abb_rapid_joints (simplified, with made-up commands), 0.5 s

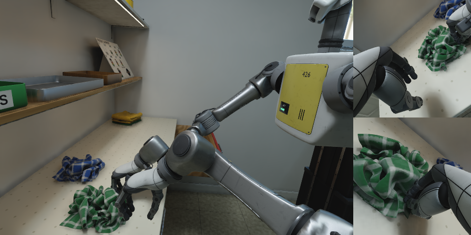R joints 50 10 -65 67 11 -67 77, 726 29 816, 4 0 -100, 100 -6 4, 0, tips 20 56 129, 27 59 136, 6 56 134, -11 52 132. L joints 30 53 -47 119 25 -69 56, 622 241 933, 5 -1 -100, -99 15 -6, 38, tips 14 -24 135, 25 -77 136, 6 -78 136, -11 -78 131. Torso joints 799. Base. Camera 556 676 1313, -3 -96 -26, -100 1 7
T_ROB_R: MoveAbsJ [49.6,10.5,-65.3,67.3,10.7,-67.4,76.5], v10, fine, tool0;
T_ROB_R: g_MoveTo 0.0;
T_ROB_R: Set_thumb [19.8,55.7,129.3];
T_ROB_R: Set_index [26.9,59.4,135.7];
T_ROB_R: Set_middle [6.5,55.5,134.0];
T_ROB_R: Set_ring [-11.3,52.1,131.6];
T_ROB_L: MoveAbsJ [30.1,52.8,-46.6,118.6,25.4,-68.9,55.5], v10, fine, tool0;
T_ROB_L: g_MoveTo 37.8;
T_ROB_L: Set_thumb [14.1,-23.6,134.6];
T_ROB_L: Set_index [24.8,-77.5,135.5];
T_ROB_L: Set_middle [6.3,-77.8,135.7];
T_ROB_L: Set_ring [-11.2,-78.2,131.2];
Set_torso [799.2];
Set_base [0.0,0.0,0.0];

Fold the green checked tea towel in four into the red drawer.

T_ROB_R: MoveAbsJ [49.2,12.5,-64.0,72.1,11.6,-70.6,75.4], v40, fine, tool0;
T_ROB_R: Set_thumb [21.8,78.4,115.7];
T_ROB_R: Set_index [20.1,36.0,124.9];
T_ROB_R: Set_middle [5.8,46.6,129.2];
T_ROB_R: Set_ring [-11.3,52.9,131.7];
T_ROB_L: MoveAbsJ [30.0,52.8,-46.5,118.7,25.3,-68.9,55.6], v10, fine, tool0;
T_ROB_L: g_MoveTo 38.0;
T_ROB_L: Set_thumb [13.7,-23.5,134.6];
Set_base [0.1,0.0,0.0];
